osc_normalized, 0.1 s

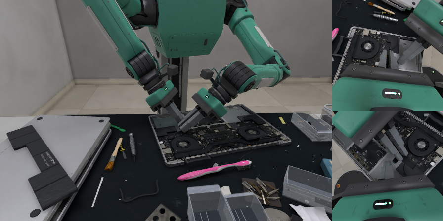R 528 -215 18, 40 48 -78, 74 -67 -3, 0. L 574 -222 24, -6 -75 -66, -100 7 0, 8. Camera 1037 -436 346, -84 29 -47, 32 95 0

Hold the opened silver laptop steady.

[0.000, 0.000, 0.000, 0.000, 0.000, 0.000, 1.00, 0.001, -0.001, 0.005, 0.011, 0.006, -0.004, 1.00]
